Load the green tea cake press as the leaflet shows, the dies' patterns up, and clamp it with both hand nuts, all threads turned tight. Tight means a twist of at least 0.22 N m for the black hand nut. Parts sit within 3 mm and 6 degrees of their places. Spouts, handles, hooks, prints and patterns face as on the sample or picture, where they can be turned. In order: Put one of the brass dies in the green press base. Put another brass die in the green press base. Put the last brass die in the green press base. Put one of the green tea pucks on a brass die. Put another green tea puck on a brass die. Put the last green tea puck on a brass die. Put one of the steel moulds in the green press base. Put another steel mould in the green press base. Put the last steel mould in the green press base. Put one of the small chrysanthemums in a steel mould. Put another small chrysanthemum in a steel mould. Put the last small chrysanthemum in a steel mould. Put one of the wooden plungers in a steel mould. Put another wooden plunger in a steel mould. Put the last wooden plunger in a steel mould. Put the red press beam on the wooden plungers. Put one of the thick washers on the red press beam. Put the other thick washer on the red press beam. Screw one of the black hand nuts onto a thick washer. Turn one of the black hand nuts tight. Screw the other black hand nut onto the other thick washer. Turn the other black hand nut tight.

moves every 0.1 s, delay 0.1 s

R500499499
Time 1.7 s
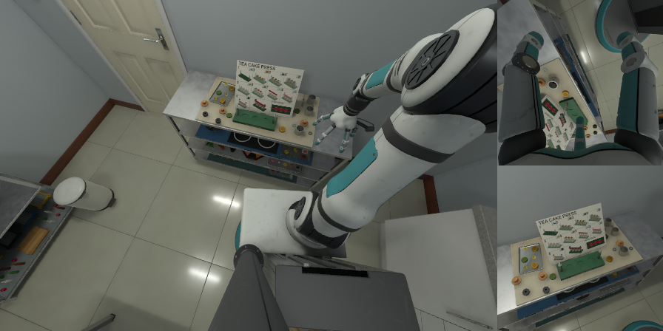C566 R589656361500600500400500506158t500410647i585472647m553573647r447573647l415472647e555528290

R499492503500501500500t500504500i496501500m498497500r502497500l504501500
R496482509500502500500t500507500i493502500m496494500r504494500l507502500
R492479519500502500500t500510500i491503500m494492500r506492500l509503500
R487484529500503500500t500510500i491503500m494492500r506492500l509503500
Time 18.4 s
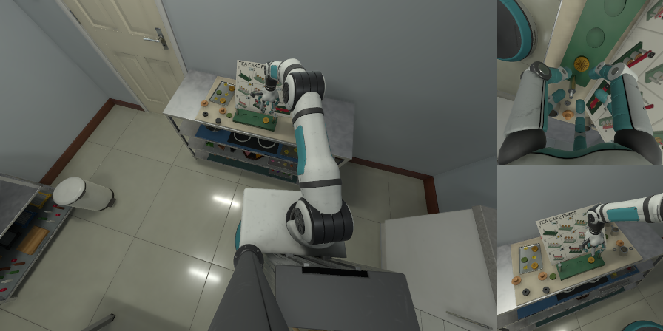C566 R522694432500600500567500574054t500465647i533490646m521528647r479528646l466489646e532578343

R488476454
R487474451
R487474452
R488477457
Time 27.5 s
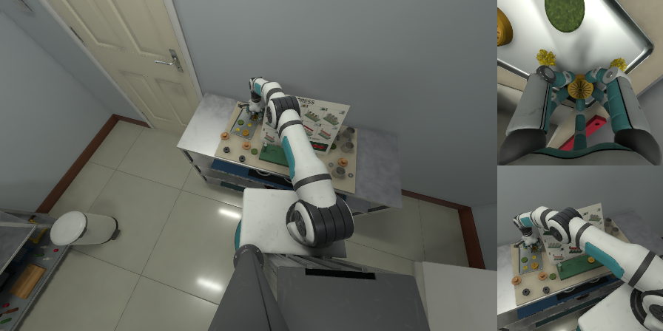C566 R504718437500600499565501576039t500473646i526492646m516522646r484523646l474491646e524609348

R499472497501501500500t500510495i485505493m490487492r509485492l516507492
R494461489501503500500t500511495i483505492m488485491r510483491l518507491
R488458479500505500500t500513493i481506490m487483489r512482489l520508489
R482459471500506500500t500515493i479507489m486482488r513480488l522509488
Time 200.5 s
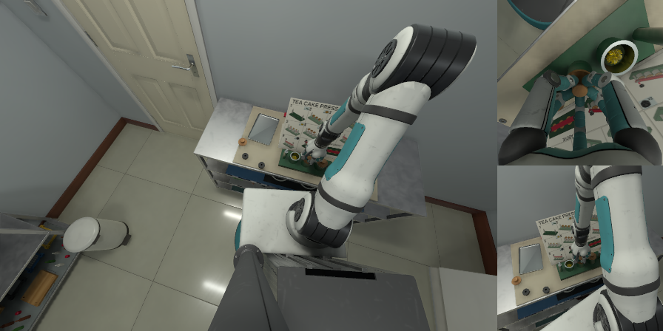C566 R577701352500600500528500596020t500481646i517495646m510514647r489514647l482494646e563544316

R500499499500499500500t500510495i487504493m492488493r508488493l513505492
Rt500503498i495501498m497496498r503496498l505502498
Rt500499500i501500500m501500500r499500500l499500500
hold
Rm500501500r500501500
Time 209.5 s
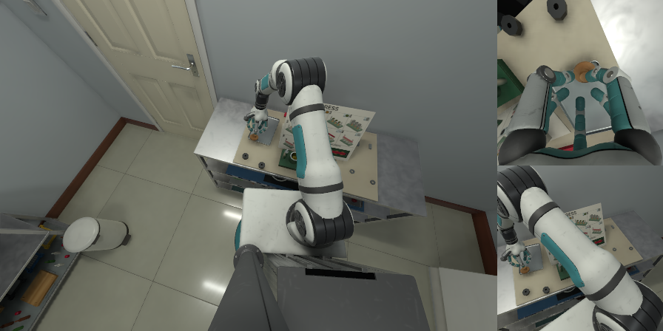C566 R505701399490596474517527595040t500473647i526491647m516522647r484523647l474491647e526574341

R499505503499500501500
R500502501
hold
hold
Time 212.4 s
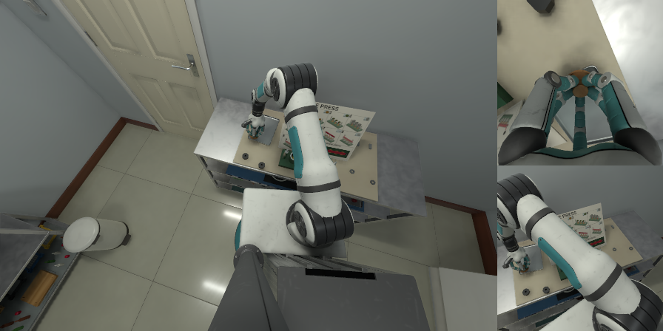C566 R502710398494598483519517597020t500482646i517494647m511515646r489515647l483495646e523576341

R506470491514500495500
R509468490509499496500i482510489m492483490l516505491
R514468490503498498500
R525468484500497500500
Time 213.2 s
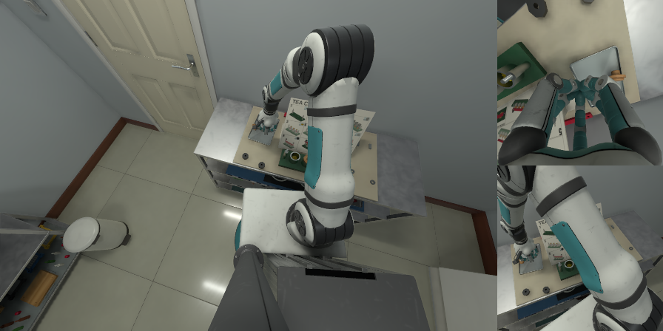C566 R521684385500600501513499599006t500488644i510497644m507509644r494509644l491497643e532544320

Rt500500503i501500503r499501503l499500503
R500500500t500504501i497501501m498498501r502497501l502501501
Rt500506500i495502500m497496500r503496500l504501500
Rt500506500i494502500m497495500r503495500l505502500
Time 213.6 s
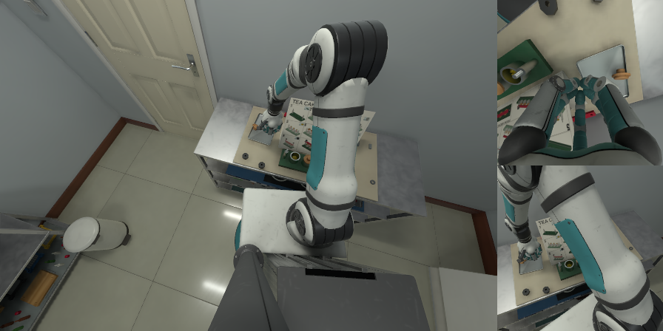C566 R522684384500600500513500599009t500488648i511497647m507511647r493510647l489496647e533543319

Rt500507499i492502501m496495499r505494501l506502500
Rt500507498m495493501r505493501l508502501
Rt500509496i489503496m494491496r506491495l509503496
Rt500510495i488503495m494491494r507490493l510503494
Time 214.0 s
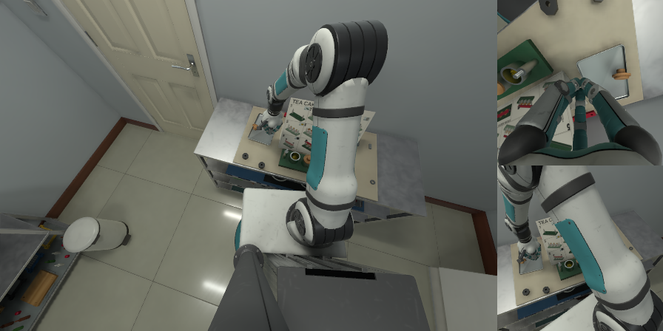C566 R522684384500600500513500599005t500490649i509497651m506509651r494509652l491497651e533543319

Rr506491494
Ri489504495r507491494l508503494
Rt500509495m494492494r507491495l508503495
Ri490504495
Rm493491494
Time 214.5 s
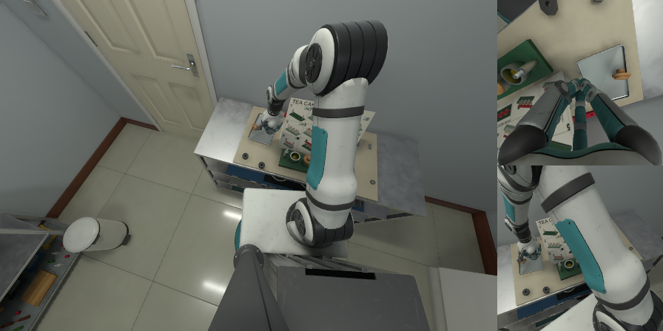C566 R522684384500600500513500599004t500491649i508498651m506510649r494508651l490498649e533543319

R499501501501502499500t500506496i492503496m494492495r507492495l506502496
R493504505504505497500t500495498i503500499m500501497r500501497l496499498
R488507510507509496500t500482499i519495499m508512498r491513497l482495499
R485509513509511495500t500478499i525493496m512517497r487518496l476493498
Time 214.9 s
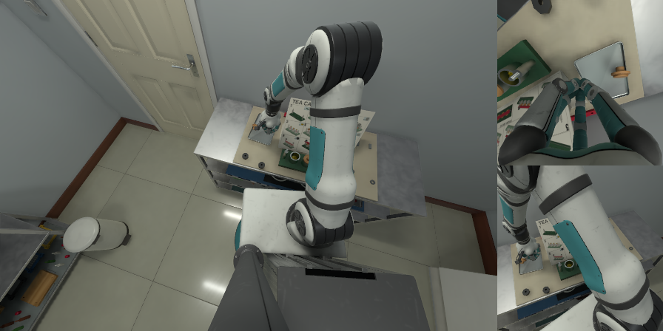C566 R520685386503600504518496598008t500488648i510498651m507511648r494509650l489497648e531544319

R484511513510511495500t500480499i523493497m510516499r488517498
R484512513511511495500m507510500l488496500
R486512514511511496500i506497499r496506500
R486512514511511496500m502502500l499499500
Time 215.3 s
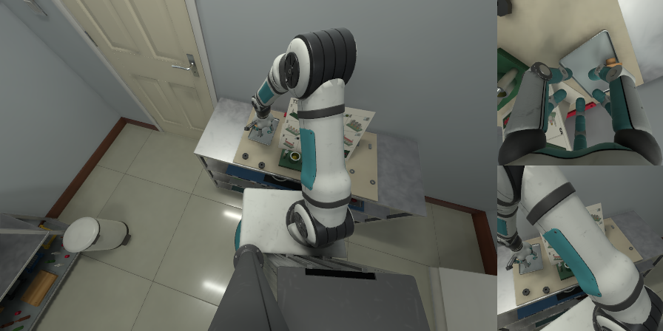C566 R513691394513597519534478591050t500465646i533491647m518527647r482527647l467490647e523549323

R486513514511511497500r499501500
R486513514511511497500m501500500
R487513515511510498500m501500500
R488514514511510498500t500501500i499499500m501500500r499500500l501500500
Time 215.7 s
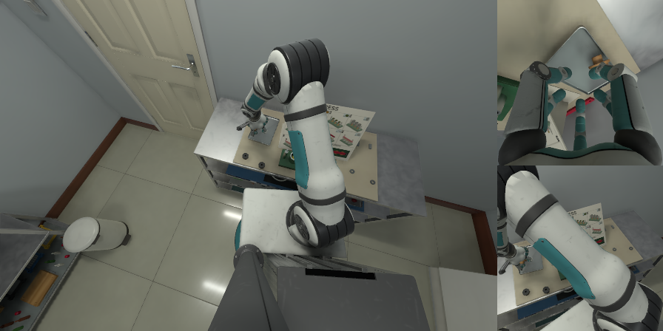C566 R507696400521593530545464582052t500465646i533490647m519528647r481528647l467490646e518554326

R489513513510509498500m501500500
R490511512509508499500
R493510510508506499500
R495508507506504499500
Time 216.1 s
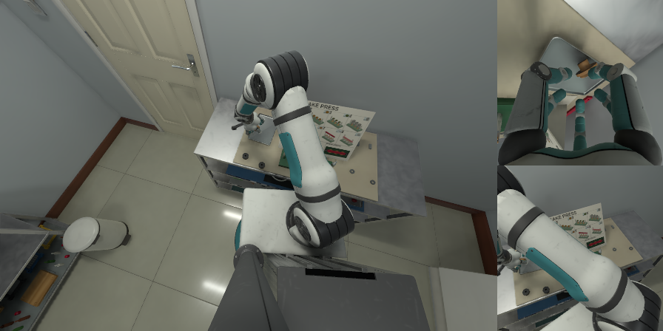C566 R503702406527588539554452570052t500466646i533489647m520528647r480528647l468490646e511562329

R496504505505503500500
R499501502
hold
hold
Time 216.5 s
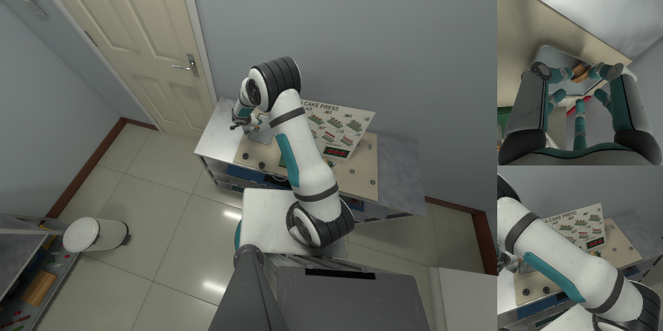C566 R501704408529586543556448565052t500466646i532489647m520528647r480528647l468490646e509566330

R503508504500501500500
R505517509500502501500
R507520510
R507517508
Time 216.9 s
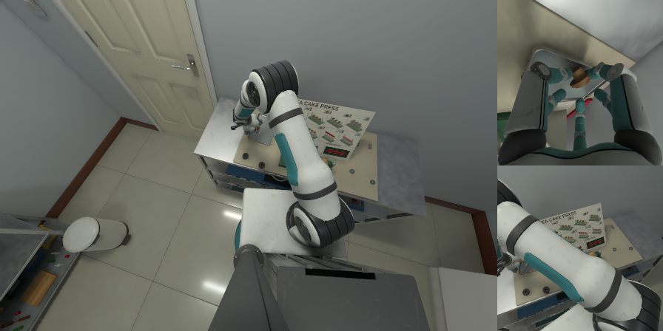C566 R503709411529586542557449564052t500466646i532489647m520528647r480528647l468490646e509569333

R506513506
R504509504
R503506503
R503503502t500501500i498501500m499499500r501498500l501500500
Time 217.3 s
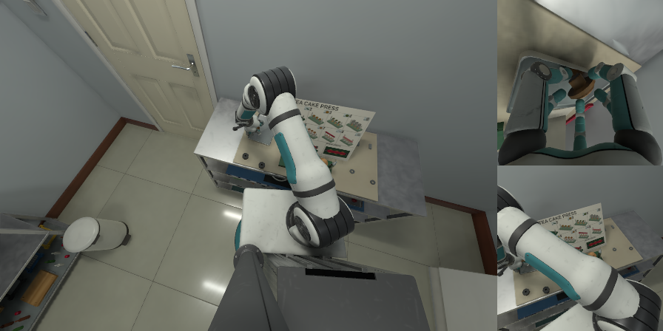C566 R504715414529586542557449564052t500466646i532489647m520528647r480528647l468490646e509575336

R502501500t500504500i495502500m497496500r503496500l504501500
R501500499500499500500t500504500r503496500
Rt500504500i495502500m497496500r503496500l504501500
R501499499501500500500t500504500i495502500m497496500r503496500l505501500
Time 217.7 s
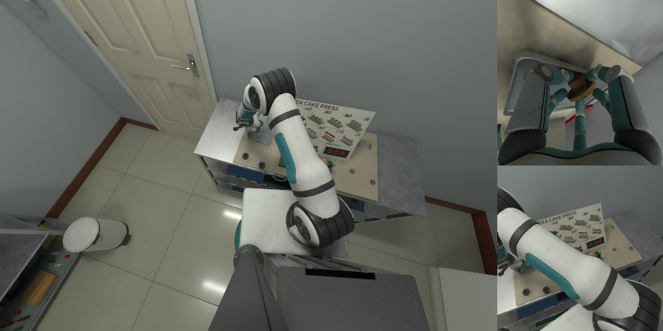C566 R505716414529586542557449565043t500470646i528491647m517524647r483524647l471491646e509576337

Rt500504500i495502500m497496500r503496500
R501499499500500500500t500504500i495502500m497496500r503496500l505501500
Rt500504500i495502500m497496500r503496500l505502500
Rt500499500i494502499m500500499r500499499
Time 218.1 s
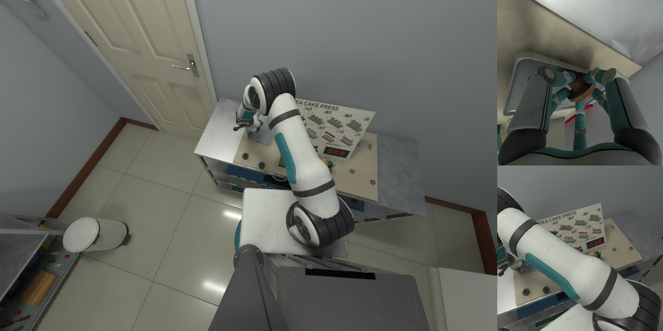C566 R505716415529586543557449564035t500474646i523493647m515521647r485521647l475492647e509576337

Ri494502499r500500499l505502500
Ri494502499m501500499l505502500
Ri495502500l505502500
Ri499501499l506503499
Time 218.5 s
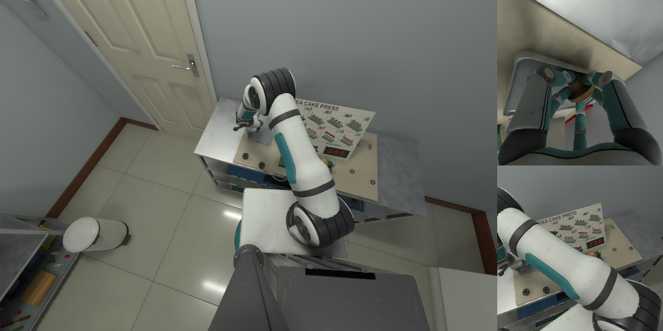C566 R505716414529586543557449564037t500473646i519493647m515522646r485522647l480493647e509576337

Rt500503499i495502497m498496498r503495498l506502497
Rt500508497i488504493m493490495r507489495l512504493
Rt500512495i481506489m489485491r511484491l518506489
Rt500511495i481507489r510485491l518507489
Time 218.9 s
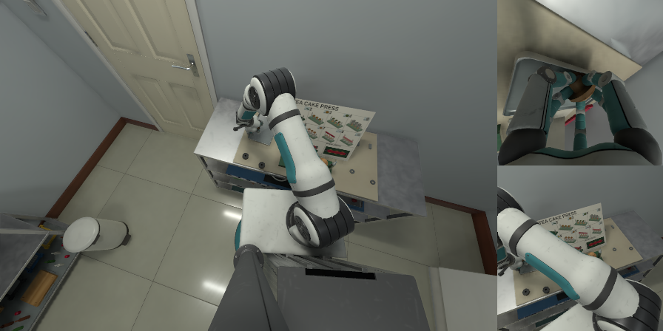C566 R505716415529586543557449564031t500476646i518493647m512520645r488520646l482493647e509576337

Rm494487493r508486492
Rm496487494r505486492
Rm497487494
Rm497486494r504485493
hold
R500496498500501501500
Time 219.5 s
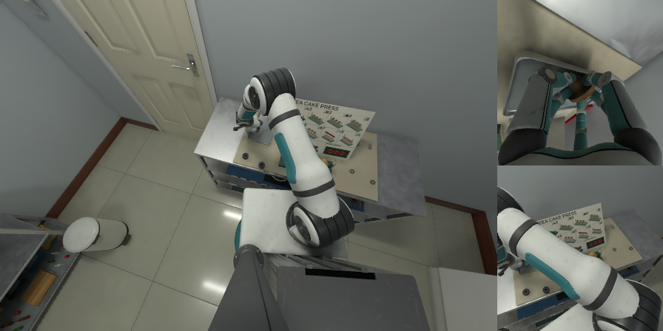C566 R505716415529586543557449564029t500476645i518494647m511519645r489519645l482493646e509576337

R500488497500501502500i481507489m499486494r503485493
R500481494498501504500
R499478490496503509500
R498480486494504513500i482507489m499485494r502484493
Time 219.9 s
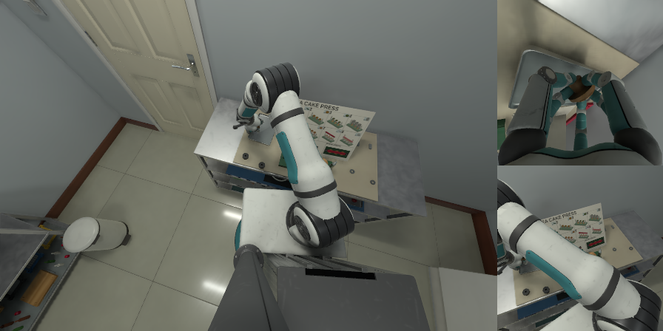C566 R504711413526588540560453564029t500476645i518493647m511519645r489519645l482493646e511572335

R498484485493505515500
R498488484493505515500
R497491485493505514500m500485494r501484493
R498494486493505513500
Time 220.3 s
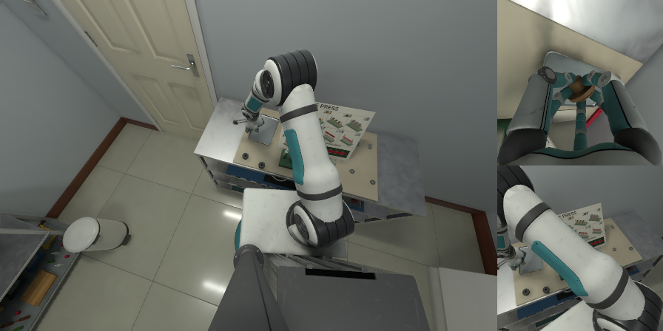C566 R502704406507595529574476563029t500476645i518493647m511519645r489519645l482493646e518561331

R498495487493504513500
R498496487493504513500t500511495m501485494r500483493
R497496487492505513500
R497498485491505514500
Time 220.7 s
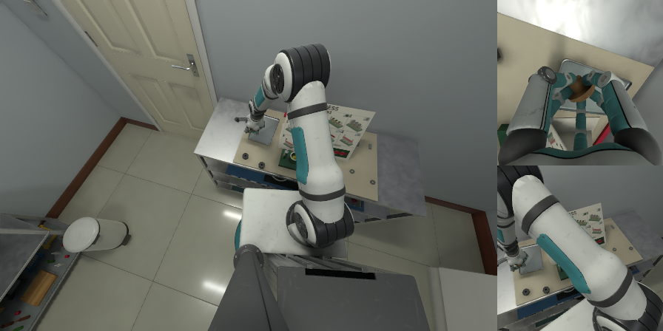C566 R500703400491598519581497559029t500476646i518493647m511519645r489519645l482493646e523559331

R496499483490505515500t500511494i481508488m502484494l516508489
R497499483490506515500
R497500483490506515500
R496501483489505515500m503484494r499483493
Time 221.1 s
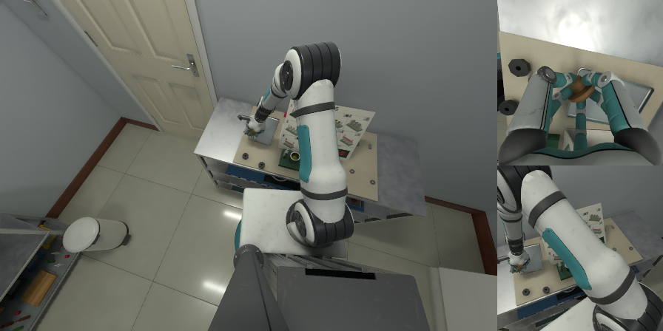C566 R498703394473596508583519552029t500476645i518493647m511519645r489519645l482493646e527559332

R496502483488505515500
R496504483488505515500
R497506483488505514500
R497508483488505513500
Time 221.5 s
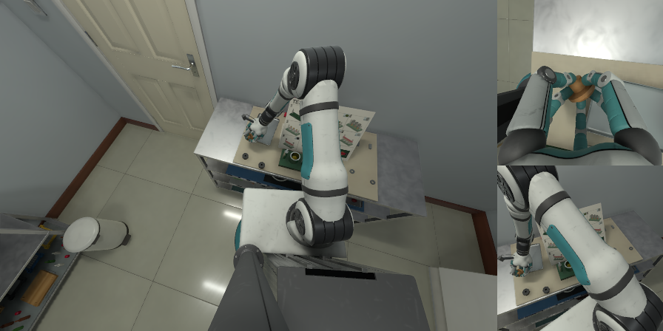C566 R496705386453588494580545540029t500476645i518493647m512519645r489519645l482493646e532562335

R497509484489504513500
R497511486490504511500
R498513487491503509500
R499515490492502507500
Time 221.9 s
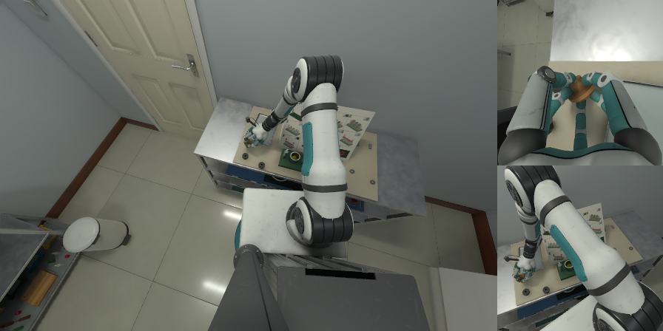C566 R493709380439577484573563526029t500476645i518493647m512519645r489519645l482493646e536570340

R500516493495501505500t500512494i481509488r498483493l516507491
R500513496498501503500
R500509498
hold
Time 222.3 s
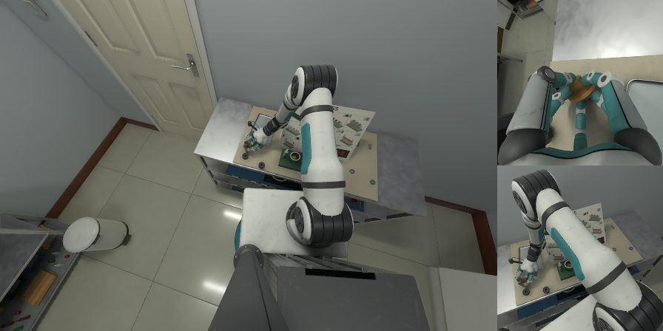C566 R493715378433572481569569521029t500476645i517493647m512519645r488519645l482493646e537578344

R501500498500500500500
R501499499
hold
hold
Rt500509496i485507491m498491496r503490495l513506493
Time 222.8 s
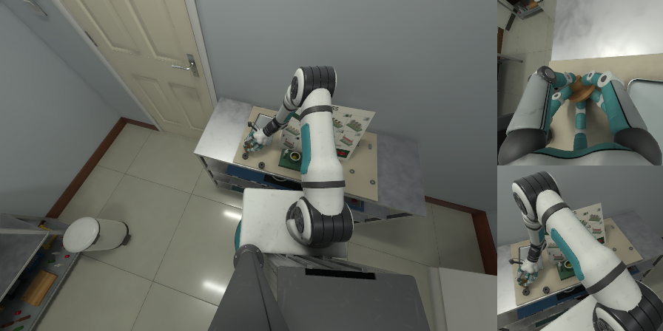C566 R493716378433572481569569520029t500476645i517493647m511519645r488519645l482493646e537579345

R501500499501499500500t500503499i495502498m501496499r500496499l504502498
R501500499500499500500t500499500i501500500m501500500r499500500l499500500
Rm501500500r499500500
Rt500499500m501501500r499500500
Ri501500500m501501500r499501500l499500500
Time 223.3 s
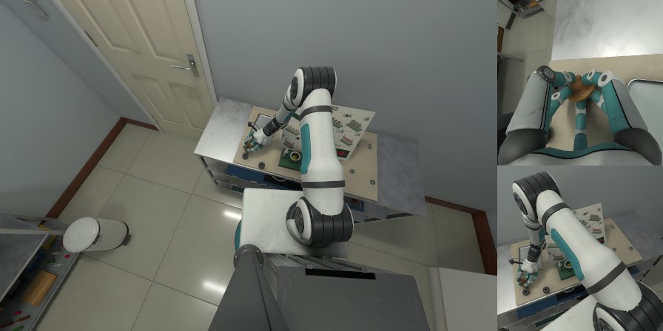C566 R493716378433572480569569521032t500474646i519492647m512520645r488520646l481492647e537580345

R501499499t500497500i503500500m503502500r498502500l497499500
R502498500500501500500t500492500i509498499m506506500r494506500l491498499
R504497500t500491500i516496499m507507501r493507500l485497499
R507496501t500494501i512497500m506506501r494506501l488498500
